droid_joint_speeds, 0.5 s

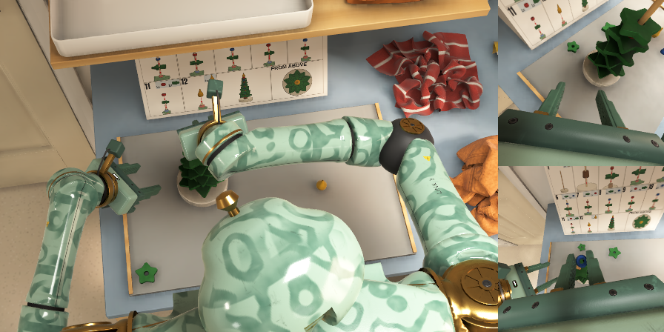R joints 70 6 -80 104 66 -116 114, 481 64 277, 63 12 -76, 19 -98 0, 19. L joints 11 29 -14 102 77 -81 -17, 463 200 106, 37 -53 -77, -82 -57 0, 55. Torso joints 392. Base. Camera -66 71 1333, 39 -6 -92, -15 -99 0

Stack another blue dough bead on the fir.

[-0.02, -0.10, -0.03, -0.09, -0.05, 0.04, -0.01, 0.83, 0.00, 0.00, 0.00, 0.00, 0.00, 0.00, 0.00, 0.50, 0.000, 0.000, 0.000, 0.000]
